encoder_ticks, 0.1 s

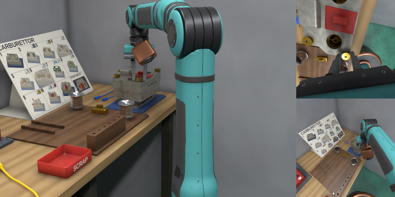R joints 18 -2 99 0 83 -164, 608 -179 128, 0 1 -100, -56 -83 -1, 30. Camera -736 673 539, 80 -53 -30, -55 -83 0
2256,2024,3178,2052,2988,178,30

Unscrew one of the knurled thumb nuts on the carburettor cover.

2253,2024,3179,2046,2987,506,37
